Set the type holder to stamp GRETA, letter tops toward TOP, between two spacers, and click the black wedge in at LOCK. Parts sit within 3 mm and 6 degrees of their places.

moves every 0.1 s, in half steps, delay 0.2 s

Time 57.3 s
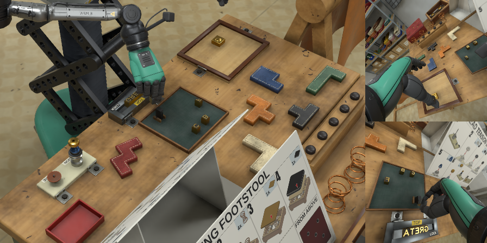C546 R477776537500600499560499420005t515532624i516559625m506544563r490541556l478541551e381718550 L518737594500600500418500557096t515512623i521394624m504394625r487393622l472396602e530709685

R429518503500458500500
R455524502501474501500
R479524499501486501500
R494518497
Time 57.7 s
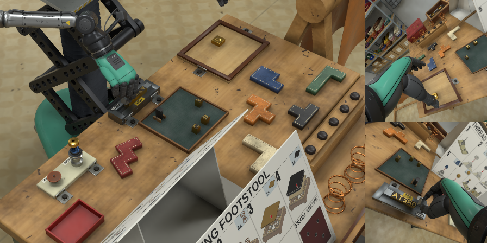C546 R465780538500600499579500438005t515532624i516559625m507545563r490543556l478542551e360727560 L518737594500600500418500557096t515512623i521394624m504394625r487393622l472396602e530709685

R500510500
hold
hold
hold
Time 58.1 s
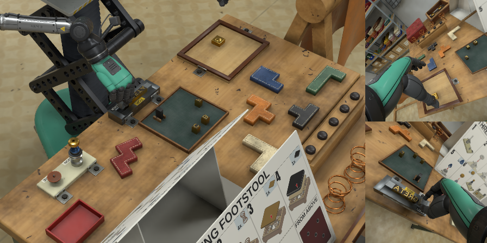C546 R465782537500600500580500440005t515532624i516559625m507545563r490543556l478542551e360728561 L518737594500600500418500557096t515512623i521394624m504394625r487393622l472396602e530709685

R501504501497504497500
R501508501494506497500
R503510503494504497500
R503506503
R503506503
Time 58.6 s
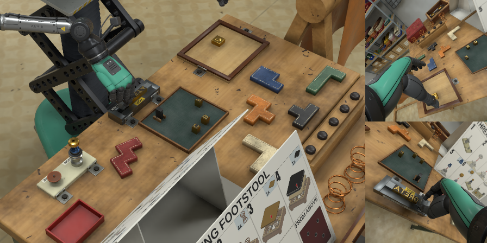C546 R465784538501600497578497438005t515532624i516559625m507545563r490543556l478542551e360728561 L518737594500600500418500557096t515512623i521394624m504394625r487393622l472396602e530709685

R500506503
R500504503
R502502504
hold
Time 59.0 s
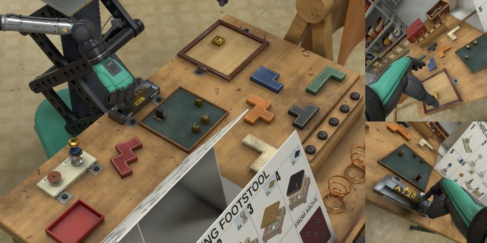C546 R465785538501600497578497438005t515532624i516559625m507545563r490543556l478542551e360728561 L518737594500600500418500557096t515512623i521394624m504394625r487393622l472396602e530709685

hold
hold
R500502500t501507498i501493498
R500504500t501500500i500499500
Rt500499500i500501500
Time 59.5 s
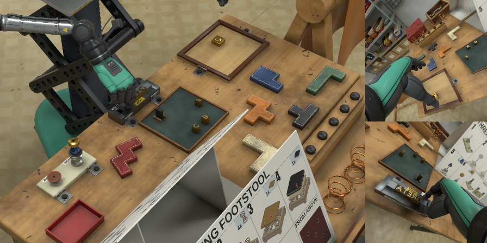C546 R465785538501600497578497438005t515532624i516559625m507545563r490543556l478542551e360728560 L518737594500600500418500557096t515512623i521394624m504394625r487393622l472396602e530709685

Rt500498500i500502500
Rt500498500i500502500
R500498500t500498500i500503500
R500488500t500495500i500507500m500499504r500498504l500498503
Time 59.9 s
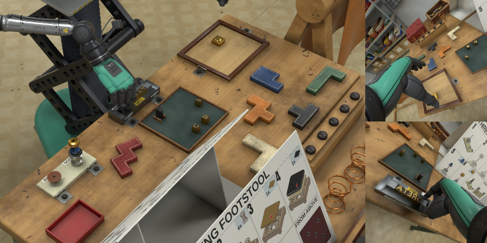C546 R466786538501600497578497438009t515530624i516561626m507545563r490543556l478542551e360728560 L518737594500600500418500557096t515512623i521394624m504394625r487393622l472396602e530709685

R503476500t500496500
R520460496i499504500m500499508r500498507l501498506
R541454491501498501500m500500505l500500504
R569462485503498503500m500501504l501500502
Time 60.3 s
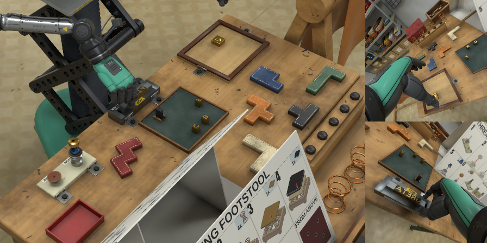C546 R467781538501600497578497438016t515525624i515568626m507544567r490541560l478540554e361727560 L518737594500600500418500557096t515512623i521394624m504394625r487393622l472396602e530709685

R590476480503498503500m500500502r500500502l500500502
R591488481m500500502r500500502e595458460
R579496483501498501500m500500502r500500502e580464473
R551504490m500500502r500500502l500500501e555478485
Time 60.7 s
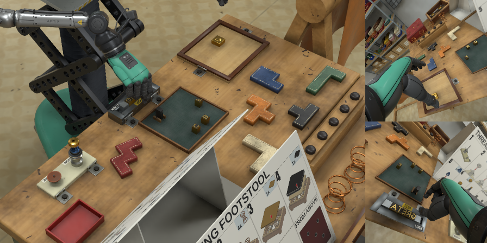C546 R480776535500600498579499439016t515525624i515568626m507544571r490541564l478540557e378720551 L518737594500600500418500557096t515512623i521394624m504394625r487393622l472396602e530709685

R523514496l501500501e525492493
R506510500
Rm499500501
Rl500499501
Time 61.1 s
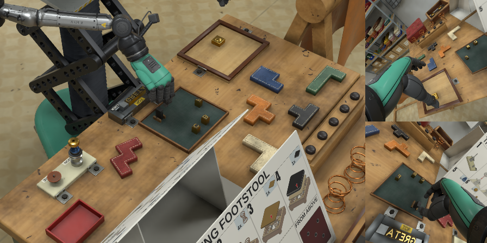C546 R490777533499600499580500439016t515525624i515568626m507544573r490541566l479540559e385717549 L518737594500600500418500557096t515512623i521394624m504394625r487393622l472396602e530709685

hold
hold
R497516500
R496530499
R497536500
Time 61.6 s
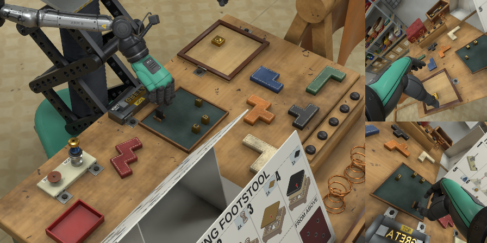C546 R489778533499600499580500439016t515525624i515568626m506544574r490541566l479539560e385717549 L518737594500600500418500557096t515512623i521394624m504394625r487393622l472396602e530709685

R500528500
R500520500
R500512500
R500506500
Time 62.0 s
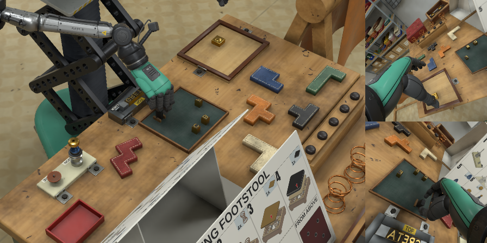C546 R489784533499600499580500439016t515525624i515568626m506544574r490541566l479539560e386718549 L518737594500600500418500557096t515512623i521394624m504394625r487393622l472396602e530709685

hold
hold
hold
Rt500505500i501494500
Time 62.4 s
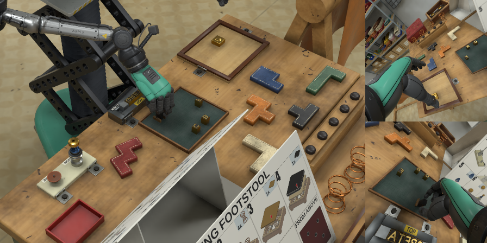C546 R489786533499600499580500439016t515525624i515568626m506544574r490541566l479539560e386718549 L518737594500600500418500557096t515512623i521394624m504394625r487393622l472396602e530709685

Rt500510500
Rt500504500i500493499
Rt500504500i500495500
Rt500500499i500497499
Rt501507498i501493498m500500499r500500499l500501499
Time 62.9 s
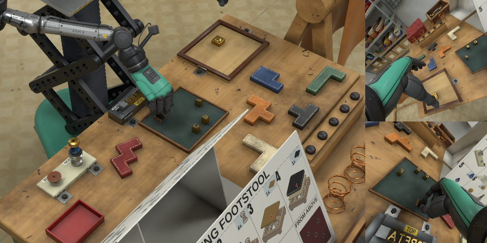C546 R489785533499600499580500439007t515531624i515562626m506544574r490541566l479539560e386718549 L518737594500600500418500557096t515512623i521394624m504394625r487393622l472396602e530709685

Rt501512497i502488496m500500497r500500497l501500497
Rt501514496i502487496
R499494501m500500497r500500497l501501497
R499484501t501514496i502487496m500500497r500500497l501501497
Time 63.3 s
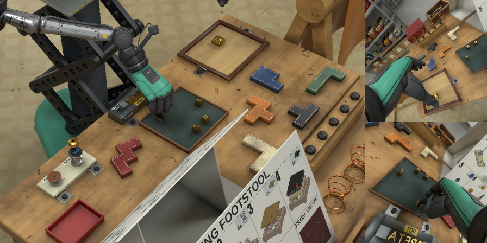C546 R489785533499600499580500439005t515533624i516560625m506544572r490541564l479539557e386718549 L518737594500600500418500557096t515512623i521394624m504394625r487393622l472396602e530709685

R496466502m500500497
R492444500i502487495m500500497r500500497l500500498
R468442503
R434458504t502513496m500500497r500500497l500500498
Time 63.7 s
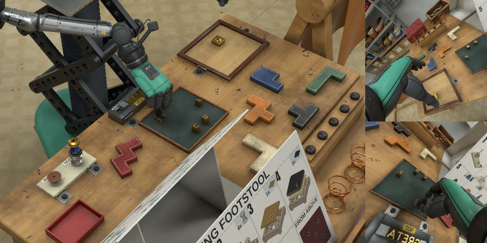C546 R488779533499600499579500439004t515533624i516560625m506544568r490540561l479540554e384718550 L518737594500600500418500557096t515512623i521394624m504394625r487393622l472396602e530709685

R410480506
R407492506m500500497r500501498l500501498
R418500506
R434506504500498500500m500500497r499501499
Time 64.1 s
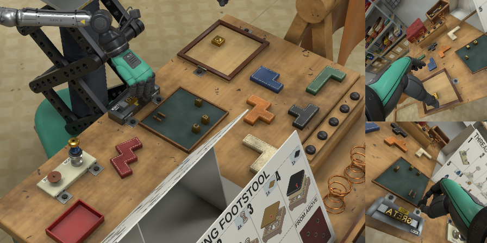C546 R473774534500600499579499439004t515533624i516559625m506544566r491541558l479540552e368724556 L518737594500600500418500557096t515512623i521394624m504394625r487393622l472396602e530710685

R453510503
R476514502m500501498r499501499l500501499
R492514500
hold
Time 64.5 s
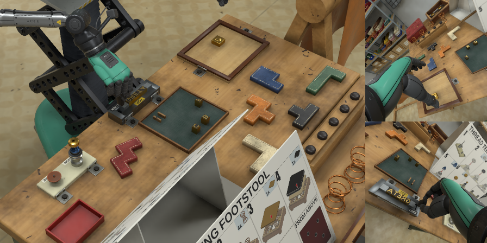C546 R463776535500600499580499440005t515533624i516560625m506545562r490542557l478541551e358728562 L518737594500600500418500557096t515512623i521394624m504394625r487393622l472396602e530710685

hold
hold
R503508500506502508500
R507518498510502515500
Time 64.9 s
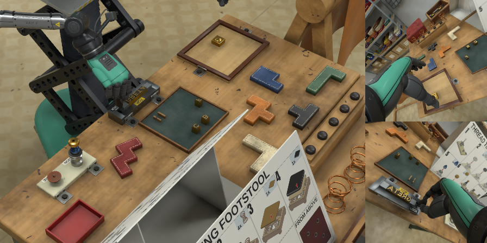C546 R463777535500600499580500440005t515533624i516560625m506545562r490542556l478542551e358728562 L518737594500600500418500557096t515512623i521394624m504394625r487393622l472396602e530709685

R508522497512502517500
R508516497508502512500
R504510498504500507500
R503506500
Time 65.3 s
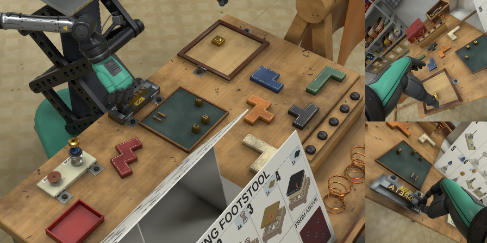C546 R464780534489599506578512439005t515533624i516560625m506545562r490542556l478542551e364726558 L518737594500600500418500557096t515512623i521394624m504394625r487393622l472396602e530709685

R499506501497500494500
R497504503493500490500
R493506504490500485500
R492508506487500482500e467524527
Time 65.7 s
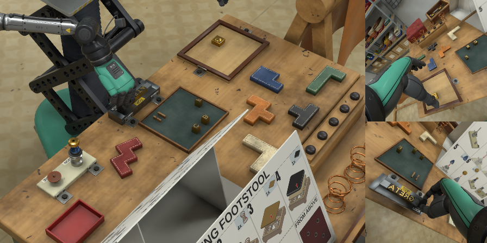C546 R464782535493600503579508439005t515533624i516559625m506545562r490542556l478542551e363726558 L518737594500600500418500557096t515512623i521394624m504394625r487393622l472396602e530709685

hold
hold
hold
hold
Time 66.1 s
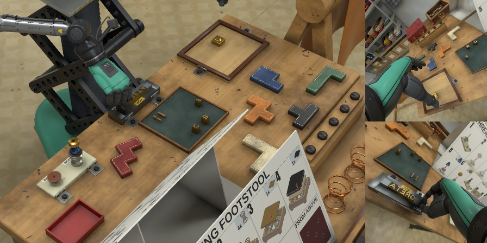C546 R463783535500600498579499439005t515533624i516559625m506545562r490542556l478542551e359729562 L518737594500600500418500557096t515512623i521394624m504394625r487393622l472396602e530710685

hold
Rt501510497i501491497r500501499
Rt500503499i500497499r500501500
Rt500499500i500501500r500499500
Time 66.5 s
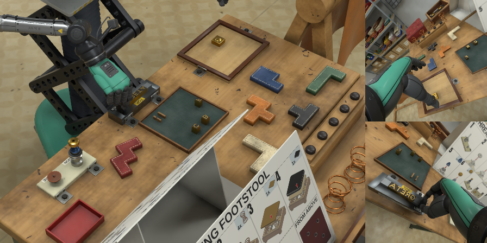C546 R463783535500600498579499439005t515533624i516560625m506545562r490542556l478542551e359729561 L518737594500600500418500557096t515512623i521394624m504394625r487393622l472396602e530710685

Rt500499500i500501500r500499500
Rt500498500i500502500
Rt500498500i500502500
Rt500495500i500504500m500500502r500500502l500499501
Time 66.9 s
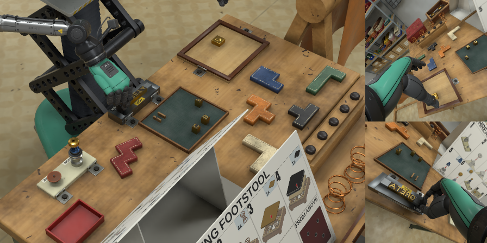C546 R463783535500600498579499439009t515530624i516562625m506545562r490542556l478542551e359729561 L518737594500600500418500557096t515512623i521394624m504394625r487393622l472396602e530710685

Rt500496500i499504500m500497504r500499504l500499503
Rm500499505l501497504
Ri499502500m500499508r500499506l501498505
R499498501i500501500
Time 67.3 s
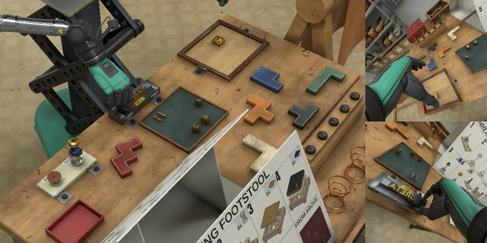C546 R463783535500600498579499439013t515526624i515566625m506543566r490541559l478540553e359729561 L518737594500600500418500557096t515512623i521394624m504394625r487393622l472396602e530710685

R499490501r500500504
R499480501503498500500m500500502r500500502l500500502
R501476501m500500502r500500502
R503478497m500500502l500500502
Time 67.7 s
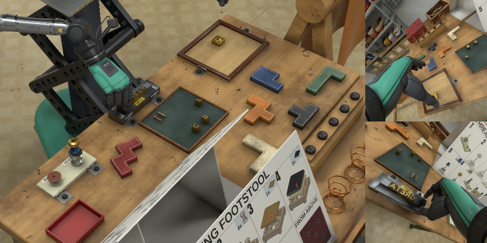C546 R463781535500600499580500439014t515526624i515567625m506543572r490540564l479539557e358729562 L518737594500600500418500557096t515512623i521394624m504394625r487393622l472396602e530710685

R511484491
R518490487
R523496484m500500501
R519500485
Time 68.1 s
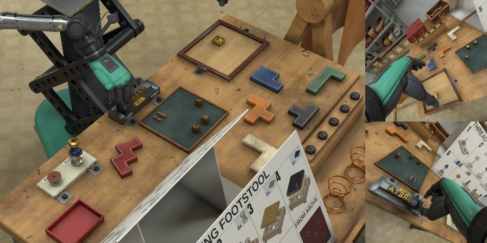C546 R465778533500600500580500440014t515526624i515567625m506543573r490540566l478539559e360728560 L518737594500600500418500557096t515512623i521394624m504394625r487393622l472396602e530710685

R511502491
R503500497
hold
R500498500
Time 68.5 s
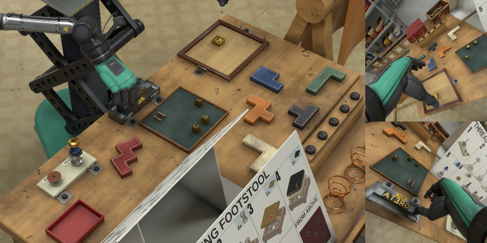C546 R468778532499600500580500440014t515526624i515567625m506543574r490540566l478539559e363726558 L518737594500600500418500557096t515512623i521394624m504394625r487393622l472396602e530710685

hold
R500502500
R500510500
R499514501
R499516501
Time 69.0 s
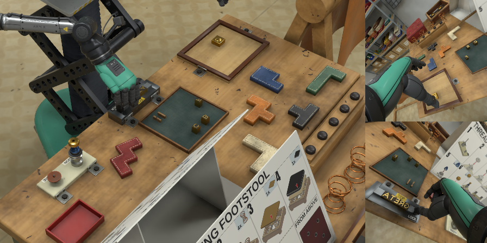C546 R468779532500600500580500440014t515526624i515567625m506543574r490540566l478539559e363726558 L518737594500600500418500557096t515512623i521394624m504394625r487393622l472396602e530710685

R499514501
R500518500
R499518499t499499501
Rt499498501
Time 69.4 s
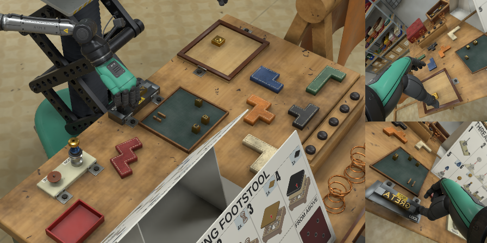C546 R468780532500600499580500440013t515527624i515567625m506543574r490540566l478539559e363726558 L518737594500600500418500557096t515512623i521394624m504394625r487393622l472396602e530710685

R497510497
R499500499
R496492502
R492488506t500498501
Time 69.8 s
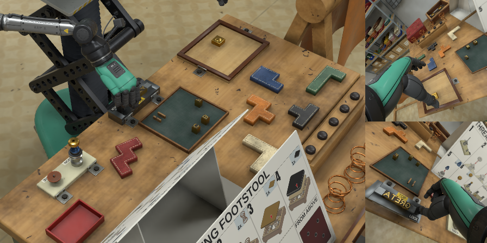C546 R468780532499600500580500440014t515527624i515567625m506543574r490540566l478539559e363726558 L518737594500600500418500557096t515512623i521394624m504394625r487393622l472396602e530710685

R483488512t501500500
R478494518
R478504518
R485512510
